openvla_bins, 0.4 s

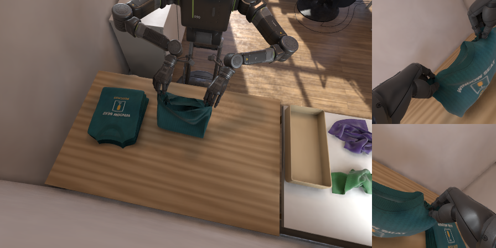R -115 -160 979, -17 70 70, -43 58 -69, 0, tips 15 41 125, 21 53 126, 1 50 126, -13 47 121, -28 49 109. L 112 -115 960, -21 68 71, 51 -54 67, 0, tips 22 -51 121, 22 -66 127, 4 -44 125, -12 -56 122, -32 -65 113. Base. Camera 1070, -1 -40 -92

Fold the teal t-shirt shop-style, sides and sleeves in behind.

136 102 168 123 129 133 0 128 128 128 128 128 128 128 128 128 128 128 128 128 128 128 136 102 167 123 124 129 0 128 128 128 128 128 128 128 128 128 128 128 128 128 128 128 128 128 128
